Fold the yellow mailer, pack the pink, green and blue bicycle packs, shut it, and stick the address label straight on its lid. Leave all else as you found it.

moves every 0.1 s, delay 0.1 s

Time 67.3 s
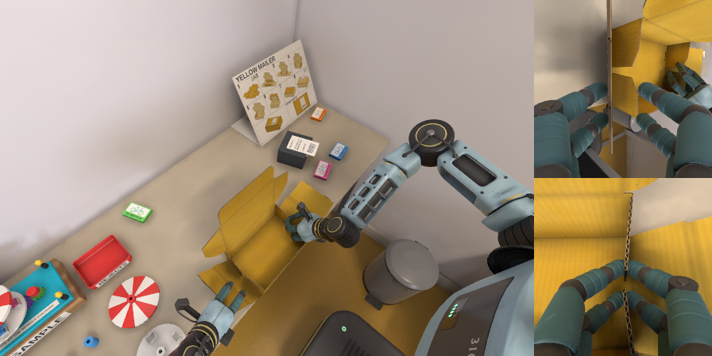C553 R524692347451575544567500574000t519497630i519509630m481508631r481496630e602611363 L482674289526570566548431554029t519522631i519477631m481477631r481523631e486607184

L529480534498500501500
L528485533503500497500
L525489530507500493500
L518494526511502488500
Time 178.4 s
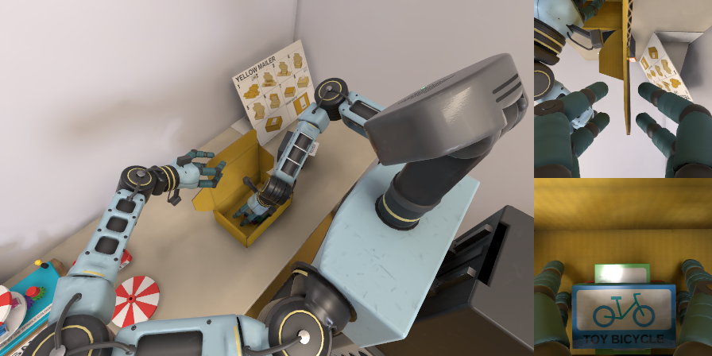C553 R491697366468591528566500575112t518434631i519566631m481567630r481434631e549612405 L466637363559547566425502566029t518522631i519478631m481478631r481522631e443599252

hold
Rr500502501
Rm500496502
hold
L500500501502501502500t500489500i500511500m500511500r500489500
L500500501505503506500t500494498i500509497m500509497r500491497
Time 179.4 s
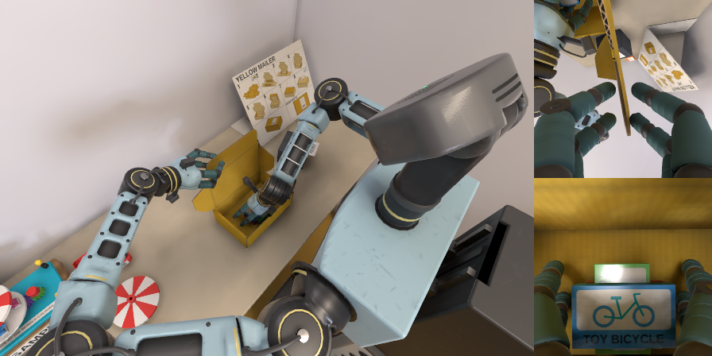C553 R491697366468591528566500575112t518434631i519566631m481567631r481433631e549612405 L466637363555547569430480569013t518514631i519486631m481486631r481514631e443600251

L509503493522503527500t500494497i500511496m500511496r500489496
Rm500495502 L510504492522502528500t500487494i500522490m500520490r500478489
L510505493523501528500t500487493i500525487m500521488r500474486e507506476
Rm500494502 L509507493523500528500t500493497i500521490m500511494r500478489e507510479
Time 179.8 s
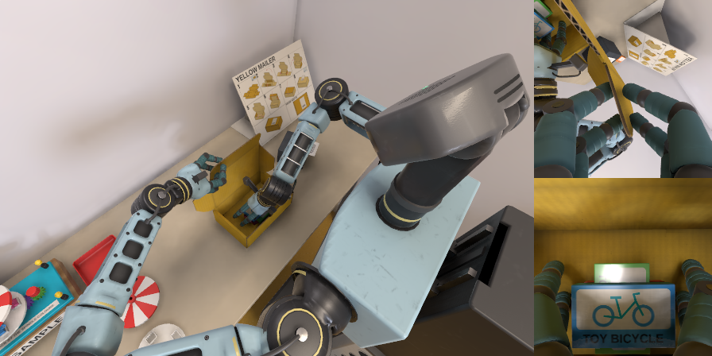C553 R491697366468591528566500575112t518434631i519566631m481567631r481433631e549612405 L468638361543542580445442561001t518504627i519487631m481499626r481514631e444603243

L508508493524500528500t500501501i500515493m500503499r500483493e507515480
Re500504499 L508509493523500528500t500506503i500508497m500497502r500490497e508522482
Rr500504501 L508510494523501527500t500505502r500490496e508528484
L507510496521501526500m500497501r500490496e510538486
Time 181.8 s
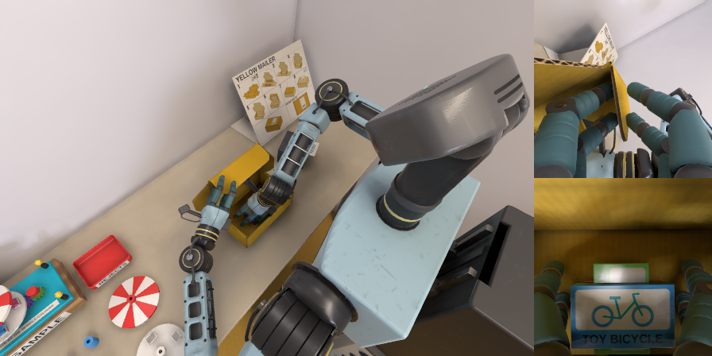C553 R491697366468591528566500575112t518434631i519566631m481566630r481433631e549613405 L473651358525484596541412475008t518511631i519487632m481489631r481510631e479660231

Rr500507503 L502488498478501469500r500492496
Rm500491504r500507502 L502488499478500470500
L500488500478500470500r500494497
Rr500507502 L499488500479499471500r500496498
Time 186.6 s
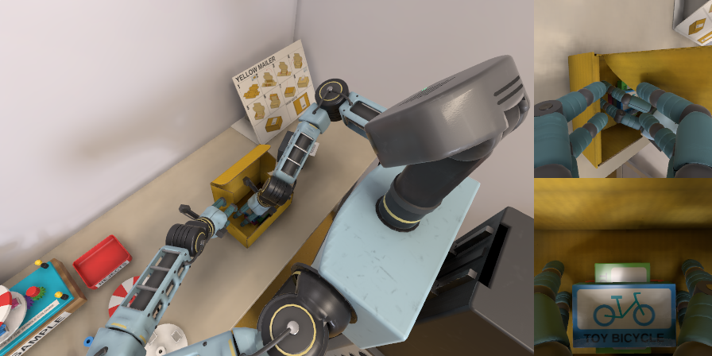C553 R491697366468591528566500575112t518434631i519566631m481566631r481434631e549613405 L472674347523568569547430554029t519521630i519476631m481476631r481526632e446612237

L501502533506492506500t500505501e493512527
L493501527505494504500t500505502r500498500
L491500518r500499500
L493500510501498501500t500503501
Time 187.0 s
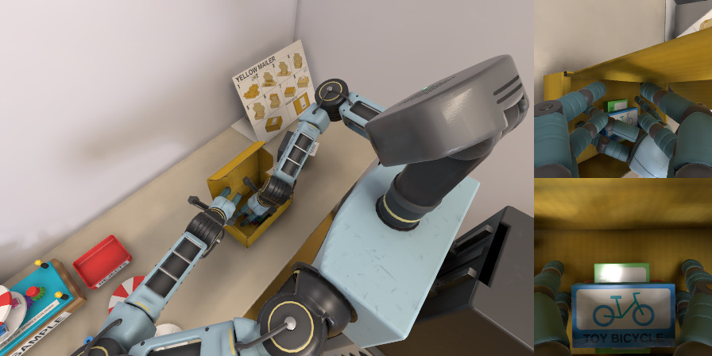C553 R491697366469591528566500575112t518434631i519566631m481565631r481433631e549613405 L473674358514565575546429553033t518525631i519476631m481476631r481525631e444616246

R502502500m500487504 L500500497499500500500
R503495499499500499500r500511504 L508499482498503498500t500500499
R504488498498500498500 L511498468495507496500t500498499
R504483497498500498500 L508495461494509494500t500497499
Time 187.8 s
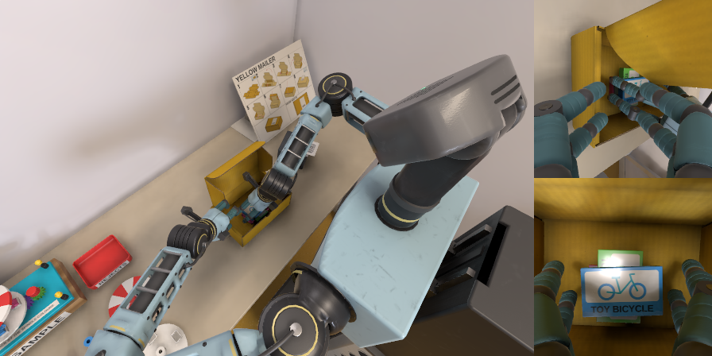C553 R493689364472593525566499575112t518434631i519566631m481560633r481438633e550609407 L473672342527572564548433556032t518524631i519476631m481476631r481524631e447609236

R503483498 L497492470484509499500
Rm500502499 L499494481490506499500t500501500
hold
hold
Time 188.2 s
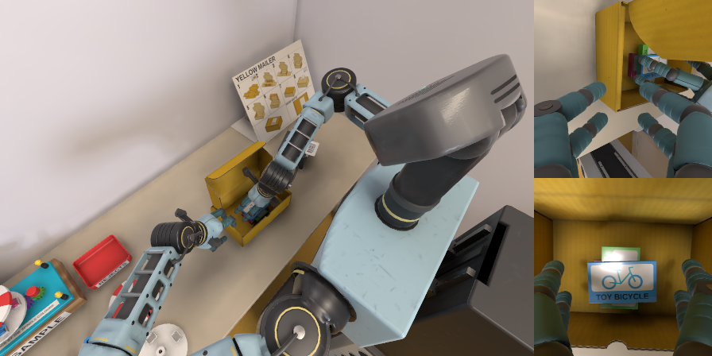C553 R493684364474594523566500575112t518434631i519566631m481565632r481434632e552606408 L472670332533581549553442561032t518524631i519476631m481476631r481524631e449607231

hold
hold
R509491495497501496500t500512500i500488500m500488500r500512500 L496490500495494498500t500507500i500493500m500493500r500507500
R517482491493502492500 L490481500491488496500
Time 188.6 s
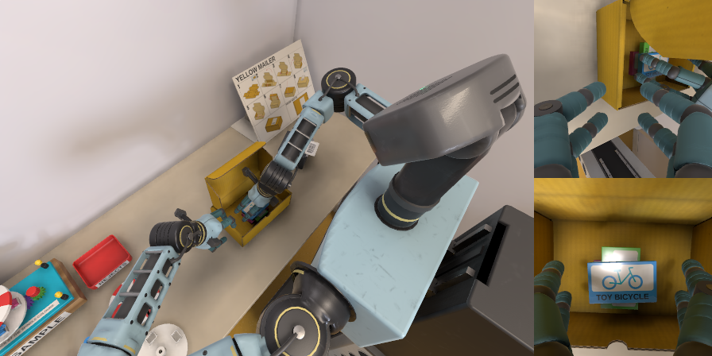C553 R493684364474594523566500575112t518434632i519566631m481565631r481435632e552606408 L471670332533581548553442562033t518525631i519475631m481475631r481525631e449607231

R524476488491503490500t500510499i500489499m500489499r500510499 L486473500489483495500
R526476490489503490500t500509499i500490499m500490499r500509499 L485472499488482494500
R529479496489502491500t500511500i500489500m500489500r500510500 L485471500488481494500e498485505
R532483504488502492500t500511500i500488500m500488500r500511500 L485472500488481494500
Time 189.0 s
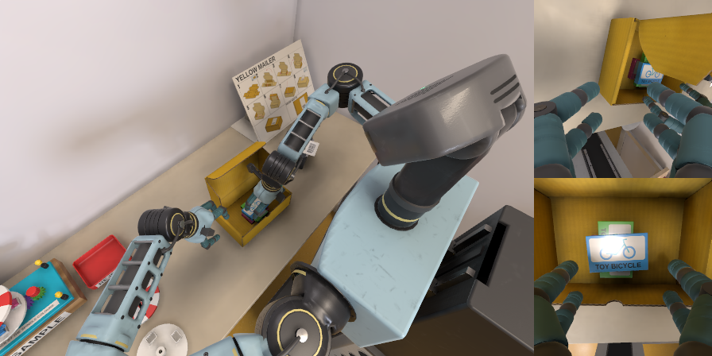C553 R501677360485598513569501573085t518450631i519551631m481551631r481449631e555603409 L466661332529585543536448578046t518531631i519469631m481469631r481531631e448604232

R534488512488501494500t500512500i500488500m500488500r500511500 L487471502488481494500
R534492517488500496500t500510500i500489500m500489500r500511500 L489471505488481495500
R533495521489499497500t500505500i500495500m500495500r500509500e553500516 L493470510489481496500
R533497522489499498500t500503500i500495500m500496500r500504500 L496470515490480497500
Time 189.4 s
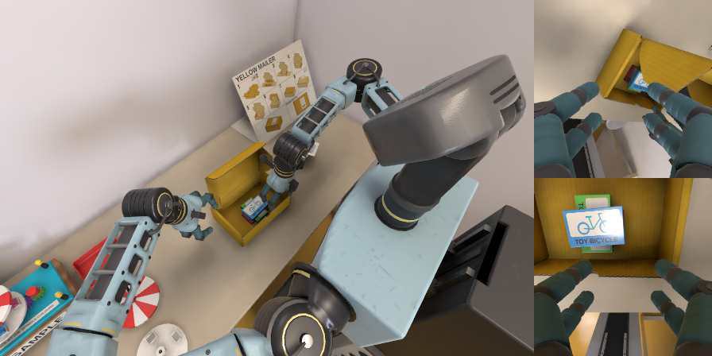C553 R512673363491600499569507572058t518463631i519538631m481537631r481461631e569603415 L461651332526589537513459590046t518531631i519469631m481469631r481531631e448599235

R532497523489499499500m500497500 L500469521491479498500
R531498524488499500500t500507499i500490499m500490499r500508499 L503469525491479499500
R527499528487499503500t500503499i500496499m500496499r500505499 L506468528491479500500
R523501532486500507500t500499500i500501500m500501500r500501500 L506468529491479500500
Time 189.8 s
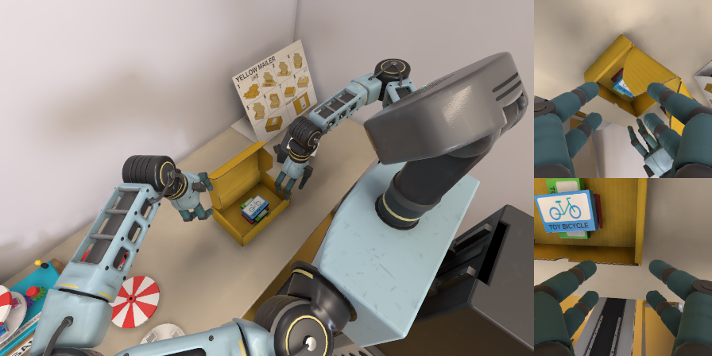C553 R522672370492599487569515571051t518466631i519533631m481533631r481465631e590604418 L460642339521592533492468595046t518531631i519469631m481469631r481531631e446592244

R517504534486500511500 L507468529491479500500
R511506534487501514500 L507469529491479500500
R502510530488501515500 L508472531492479501500
R495514525489502515500 L510477535492479502500
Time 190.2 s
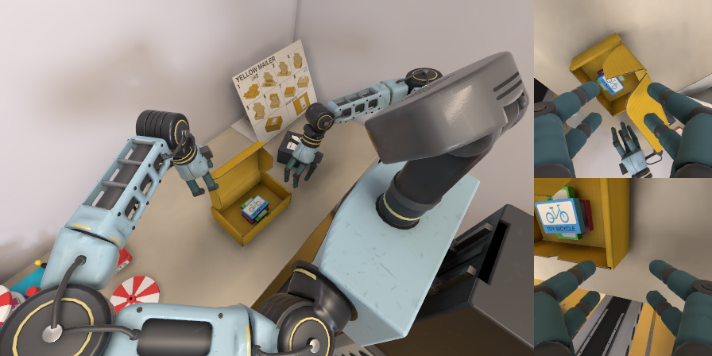C553 R529673382478592468565538566052t518466631i519534631m481534631r481467631e612607414 L463630350512596525465481592046t518531631i519469631m481469631r481531631e446582258

R487519516491502514500 L514488542493479503500
R482522508493502512500 L519499548494480504500e522481559
R483520502496502509500 L523507551496481505500
R487517499498501506500 L525510551497482505500
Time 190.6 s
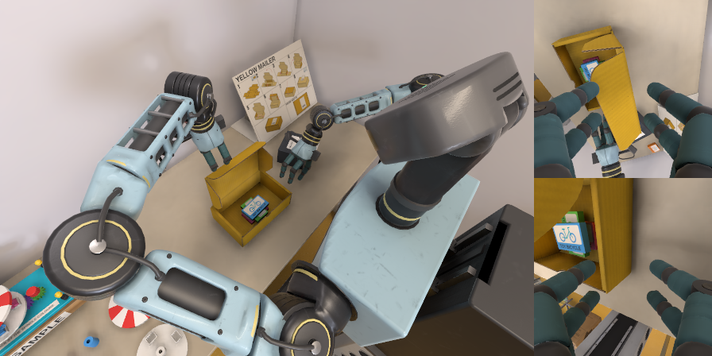C553 R524680387463583459558555560052t518466631i519534631m481534631r481466631e617610412 L468626365503598518444487582046t518531631i519469631m481469631r481531631e452575277

R492513498499501504500 L523511544497485505500
R496512498 L521512536498488504500
R498512498 L519515527499492503500
R499511498 L517516519
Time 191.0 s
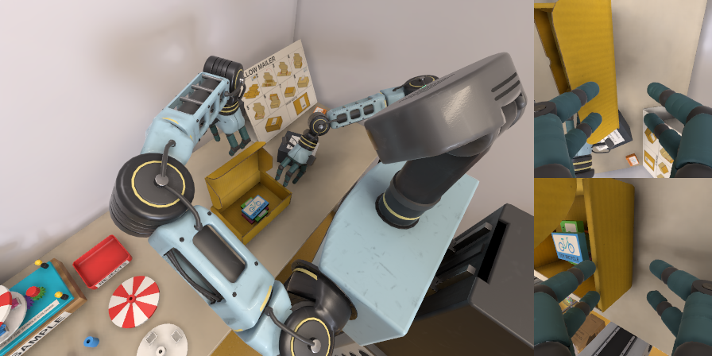C553 R521684388459581458557559558052t518466631i519534631m481534631r481466631e615612413 L475629379496599514432487572046t518531631i519469631m481469631r481531631e462573296

R500508498 L512513510
R500504498t500501500
hold
Rt500501500i500498500m500498500
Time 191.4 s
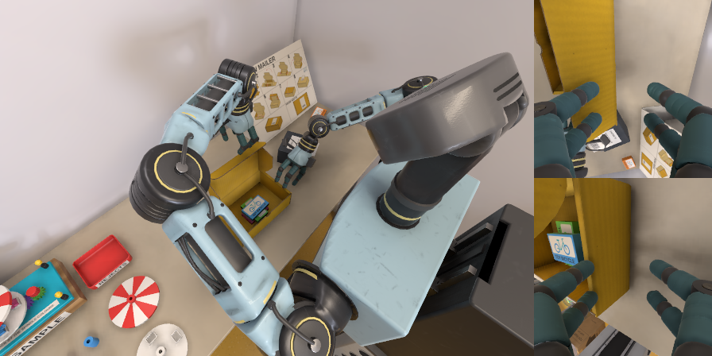C553 R521687388458581458556559558054t518464631i519534631m481534631r481464631e614613413 L480634384494599513429486569046t518531631i519469631m481469631r481531631e466575302

Rt500505499i500493499m500493499r500507499
Rt500506499i500491499m500491499r500509499
Rr500509499
Rt500503500i500498500m500498500r500506500 L499499498
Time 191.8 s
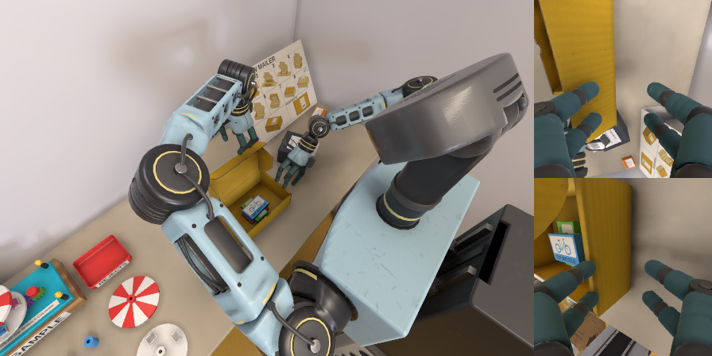C553 R521687388458580458556560558047t518466630i519529631m481529631r481465631e614613413 L480634384494599513429486569046t518531631i519469631m481469631r481531631e466575302

Rt500501500i500502500m500503500r500503500 L498500498
Ri500504500r500502500
Rt500500501i500504500m500504500r500501500 L499500498
Ri500504501m500503501
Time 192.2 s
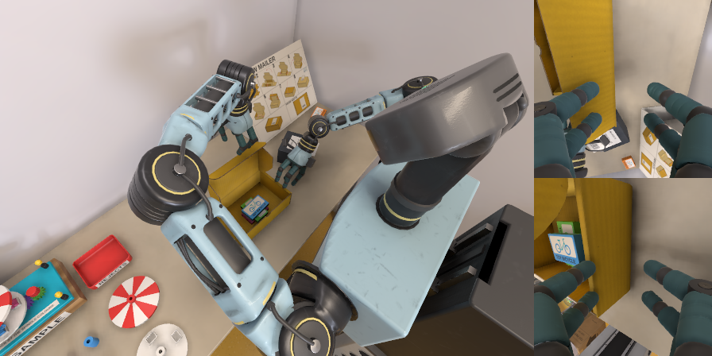C553 R521687388458580458556560558046t518466630i519528630m481528630r481465630e614613413 L480634384494599514429486569046t518531631i519469631m481469631r481531631e466575302

Rm500503501r500501501
Rt500502500i500501500m500501500r500503500
Rr500503501 L502501496
Ri500501500m500502500 L508507489
Ri500501500m500501500r500502500 L514511483501499501500
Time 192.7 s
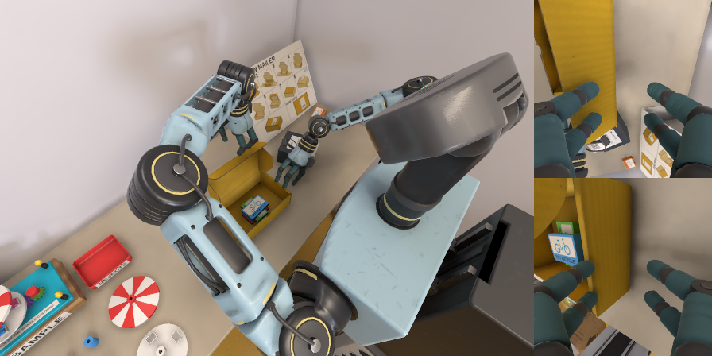C553 R521687388458580458556560558050t518465631i519531631m481531631r481464631e614613413 L480634384494599513429486569046t518531631i519469631m481469631r481531631e465575302

L519512478502499502500
Rm500499500 L521511477503500503500
Ri500501500m500501500r500503500 L522512477503500503500
L522512477503500503500
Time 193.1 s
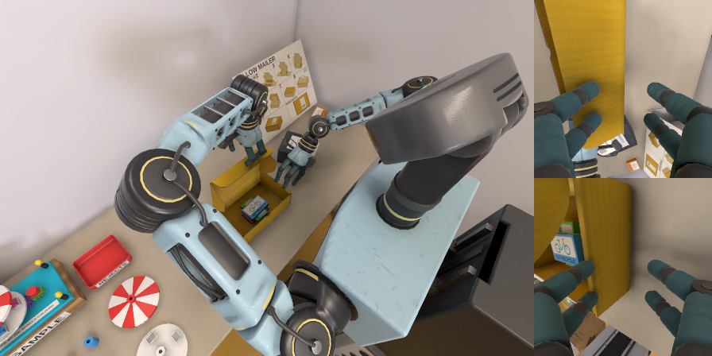C553 R521687388458580458556560558051t518465631i519532631m481532631r481465631e614613413 L486638377491598516429482568046t518531631i519469631m481469631r481531631e464572298

Ri500499500m500499500 L522514478504500504500e504488493
L521516479504500505500
Rt500502500i500498500m500498500 L521518479505500505500i500497501
Ri500499500 L520520480505500505500
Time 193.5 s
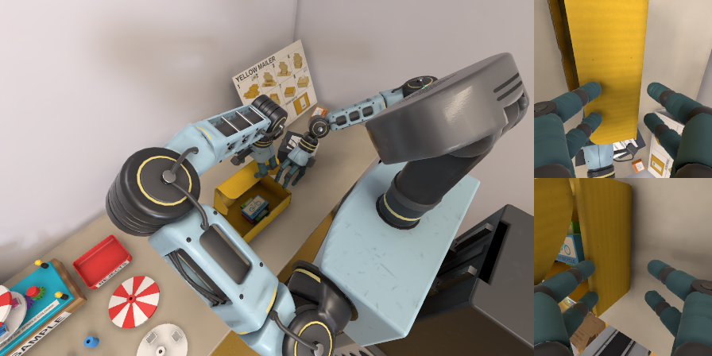C553 R521687388458580458556560558051t518465631i519532631m481532631r481465631e614613413 L493643370486597521430476567045t518531631i519471631m481469631r481531631e465568295

Ri500501500m500501500 L519521481506500506500
L516520484505500506500i500499500
Ri500501500m500501500 L509514490t500499500
Rr500502500 L503507495
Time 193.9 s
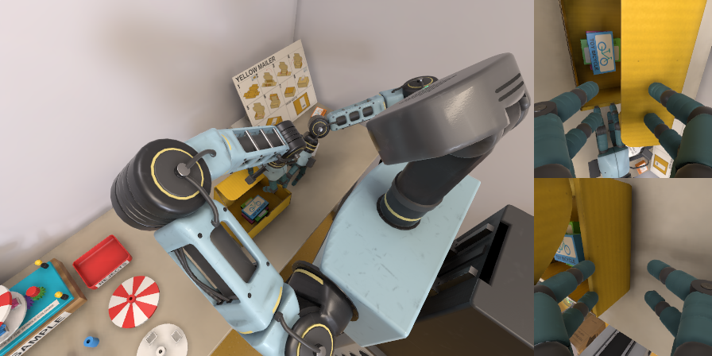C553 R521687388458580458556559558051t518465631i519532631m481531631r481465630e614613413 L499649364479594527432466565048t518533631i519468632m481469631r481531631e468564295

Ri500501500m500501500 L500503498t500498500i500501500
Ri500499500m500500501 L499502499500500499500
Rt500501500 L499501499t501497500
Rm500499500
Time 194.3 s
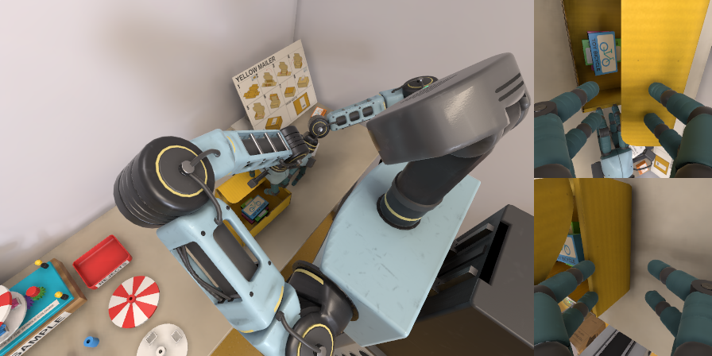C553 R521687388458580458556559558051t518465631i519532631m481532631r481465630e614613413 L500651363477593529433464565048t518533631i519469631m481469631r481531631e469564296

Ri500502500m500501499 L499499500
Ri500502500 L495489503497500497500t500497500
R500501498t500502500 L491477507495500494500
R500496498t500503500i500499500m500499500r500504500 L488468510492500491500t500498499
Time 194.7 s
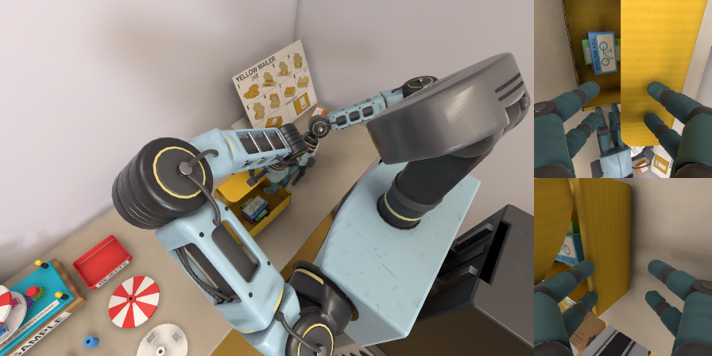C553 R521687388458580458556559558052t518464631i519532631m481532631r481464630e614613413 L500650363478593528433465565046t519531631i519469631m481469631r481531631e469564295

R499491498t500504500i500496500m500496500r500506500 L486465512491500490500
R499491498t500504500r500506500 L484465514490500489500
R499494498t500502500i500498500m500498500r500503500 L482467515490500488500
R500499498t500498500i500504500m500504500r500497500 L480474518489500488500t500502501
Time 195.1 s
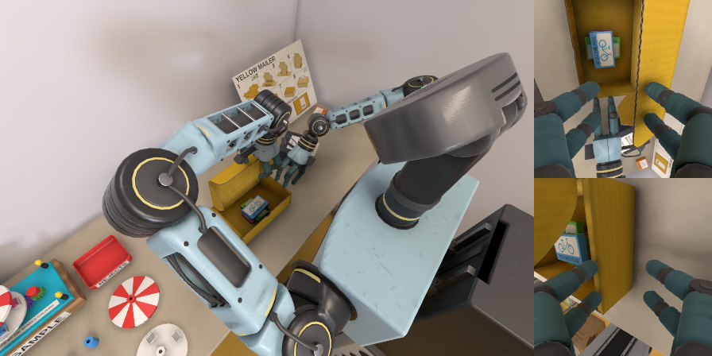C553 R520685388459581458556559558045t518468631i519530631m481530631r481469630e614612413 L495638368490598516429482568044t519529630i519469631m481469631r481531631e465567293

R500503498 L477481521489500488500
R501507499 L474489524489500488500
R501510500 L473495524490500489500
R501508500 L480499517493500492500
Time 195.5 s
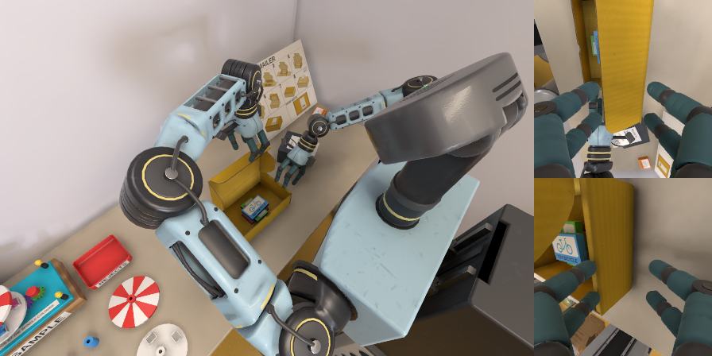C553 R521686387459581458557559558051t518466631i519534631m481533631r481466630e614613413 L487631376505600502428502569046t519531631i519469631m481469631r481531631e464573299

L489500508
Rr500502501
hold
Rt500503500r500504501
